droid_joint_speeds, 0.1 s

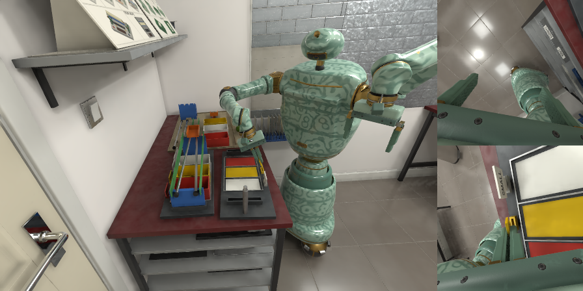R joints 98 20 -89 85 -101 88 -12, 511 8 77, -17 37 -91, 73 -58 -37, 3. L joints 12 139 8 123 160 -84 52, 384 331 250, 1 0 -100, 0 -100 0, 110. Torso joints 237. Base. Camera 1091 498 592, -52 -70 -50, -78 62 -6

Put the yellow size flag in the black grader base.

[-0.03, -0.01, -0.01, 0.00, -0.02, -0.03, 0.01, 1.00, 0.00, 0.00, 0.00, 0.00, 0.00, 0.00, 0.00, 0.00, 0.000, 0.000, 0.000, 0.00]
